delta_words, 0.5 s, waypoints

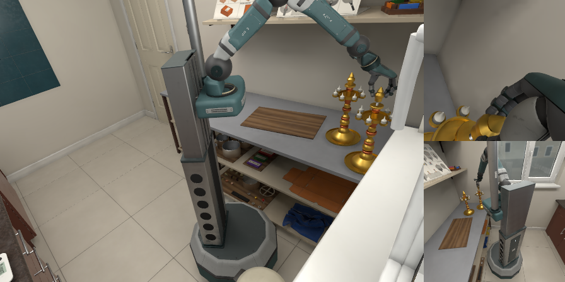R 616 497 977, 1 100 5, 98 0 -21, 29, tips 15 24 124, 22 68 125, 4 68 126. Base. Camera 865, -8 53 84, 99 15 0

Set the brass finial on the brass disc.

R left 1 down 14 cw 1 close 14t502516497i499491497m500494498 B500500500
